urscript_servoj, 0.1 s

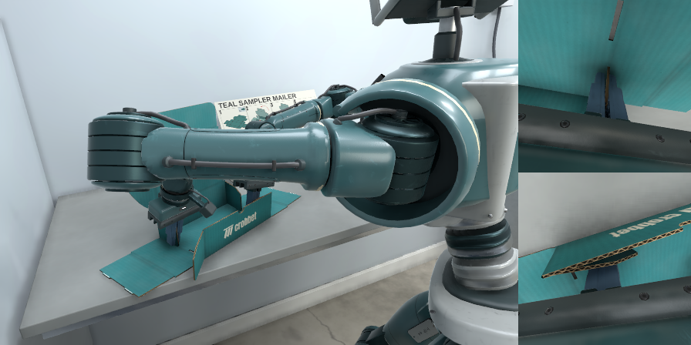R joints 85 25 -95 99 87 -69 80, 439 -4 26, 3 26 -97, 9 96 26, 0. L joints 99 39 -115 98 78 -58 57, 539 174 21, 32 -5 -94, 13 99 -1, 2. Torso joints 363. Base. Camera -53 646 421, 54 -77 -33, -83 -56 -7
servoj([1.4886, 0.4288, -1.6659, 1.7291, 1.5187, -1.1962, 1.3978]) # right
rq_move(255) # right
servoj([1.7196, 0.6756, -2.0045, 1.7043, 1.3553, -1.0141, 0.9933]) # left
rq_move(249) # left
set_torso([0.363])
set_base([0.000, 0.000, 0.0000])

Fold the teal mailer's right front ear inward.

servoj([1.5046, 0.4262, -1.6515, 1.7150, 1.5490, -1.2224, 1.3783]) # right
rq_move(254) # right
servoj([1.6884, 0.6664, -2.0149, 1.6793, 1.3619, -0.9929, 0.9766]) # left
rq_move(255) # left
set_torso([0.362])
